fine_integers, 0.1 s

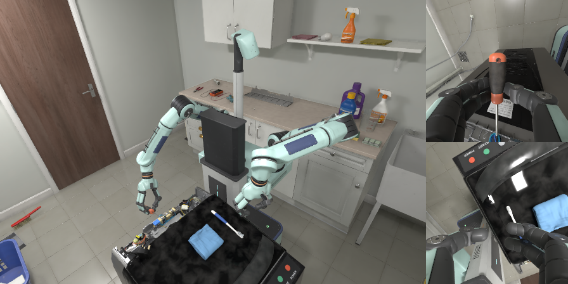R -388 -348 1091, 0 16 -99, -87 49 8, 31, tips 0 -28 159, 15 26 160, -15 25 160. L -580 191 867, -35 -33 -88, 94 -7 -34, 23, tips 0 24 176, 15 -22 177, -15 -22 177. Camera -961 -733 1869, 59 60 -54, 69 -73 -6
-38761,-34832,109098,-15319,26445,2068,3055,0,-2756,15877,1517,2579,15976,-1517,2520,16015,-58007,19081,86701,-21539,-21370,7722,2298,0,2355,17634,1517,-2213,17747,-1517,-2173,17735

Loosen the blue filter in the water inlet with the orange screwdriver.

-38756,-34813,109123,-15320,26447,2069,3013,0,-2732,15865,1517,2591,15967,-1517,2508,16023,-58159,19054,86687,-21538,-21365,7734,784,0,973,17177,1517,-804,17190,-1517,-1086,17364
